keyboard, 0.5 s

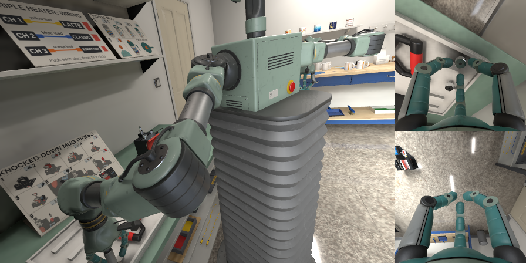R 612 277 1122, 0 100 0, -57 0 82, 14, tips 0 -15 147, 13 8 146, -13 7 146. L -305 489 337, 0 100 0, 59 0 -81, 34, tips 0 25 146, 21 -13 146, -22 -12 147. Base. Camera 1372, -6 38 92, 99 15 0

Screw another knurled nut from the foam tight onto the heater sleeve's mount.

L> f11
